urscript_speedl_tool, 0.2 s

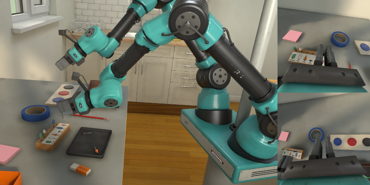R -312 302 1028, -76 64 -10, -13 0 99, 13. L -253 401 833, -94 33 4, 6 6 100, 9. Camera 509, 3 37 93, 100 -7 0

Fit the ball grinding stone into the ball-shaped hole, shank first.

speedl(in_tool([0.000, 0.000, 0.000, 0.00, 0.00, 0.00]), a=5) # right
rq_move(219) # right
speedl(in_tool([0.004, 0.016, 0.036, -0.21, 0.46, -0.10]), a=5) # left
rq_move(238) # left
